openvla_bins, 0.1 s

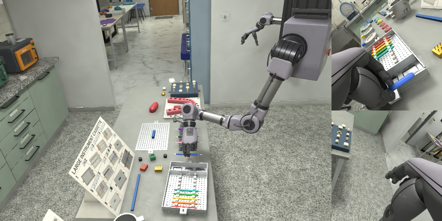R 656 -523 2032, 8 86 50, -81 -24 53, 96, tips 15 -12 123, 26 105 124, 5 106 125, -16 106 122, -40 102 103. L 109 221 1347, 7 91 42, 12 -42 90, 6, tips 15 -36 124, 21 -57 125, 5 -57 125, -12 -43 56, -28 -40 51. Base. Camera 946, -8 -86 -50

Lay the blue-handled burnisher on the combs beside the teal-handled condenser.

128 128 128 128 128 128 255 128 128 128 128 128 128 128 128 128 128 128 128 128 128 128 126 139 109 129 129 128 0 128 128 128 128 128 128 128 128 128 128 128 128 128 128 128 128 128 128
